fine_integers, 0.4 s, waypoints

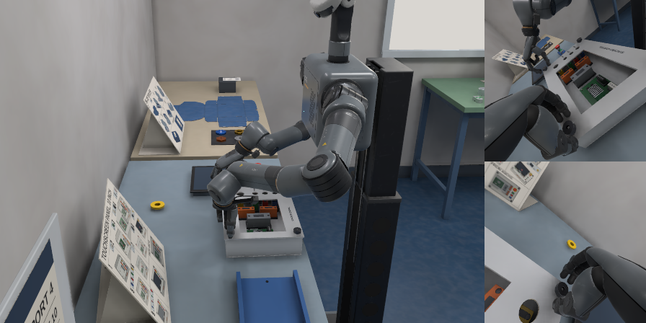R 384 -158 96, 0 -1 -100, 100 -3 0, 36, tips 17 21 123, 26 73 124, 6 73 125, -13 40 66. L 386 151 97, -1 2 -100, 4 100 2, 37, tips 17 -20 123, 26 -73 125, 6 -73 125, -13 -40 67. Base. Camera 451 1497 928, -7 -91 -41, -100 7 1
38376,-15780,9640,22504,21790,-115,3570,1665,2061,12345,2590,7284,12419,560,7278,12453,-1309,3997,6633,38604,15147,9672,-700,-31268,-318,3660,1723,-2006,12350,2590,-7305,12507,560,-7326,12461,-1311,-4033,6666,0,0,0

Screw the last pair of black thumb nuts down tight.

38531,-15727,9671,12795,28626,-7,3609,1706,2007,12342,2624,7285,12418,560,7271,12457,-1328,3995,6644,38530,15042,9669,10960,-29305,-169,3656,1717,-2019,12350,2614,-7308,12506,560,-7332,12457,-1313,-4033,6680,-7,1,3
